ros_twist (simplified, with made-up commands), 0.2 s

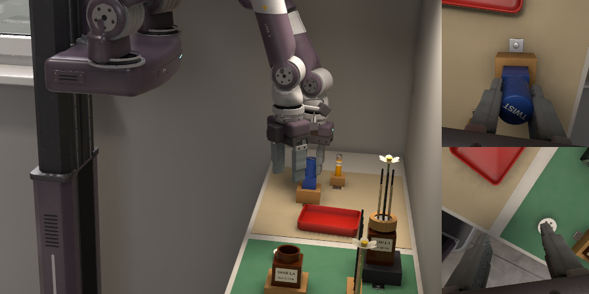R 471 -253 1018, 6 -1 -100, 68 -73 5, 60. L 510 -6 940, 0 0 -100, -99 16 0, 33. Base. Camera 571 -1777 1596, -15 93 -33, 99 17 2

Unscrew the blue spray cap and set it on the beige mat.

right_twist: {linear: {x: 0.000, y: 0.000, z: 0.000}, angular: {x: 0.00, y: 0.00, z: 0.00}}
right_gripper: {position: 0.060}
left_twist: {linear: {x: 0.002, y: 0.004, z: 0.001}, angular: {x: 0.02, y: 0.03, z: 2.08}}
left_gripper: {position: 0.000}
cmd_vel: {linear: {x: 0.000, y: 0.000}, angular: {z: 0.00}}
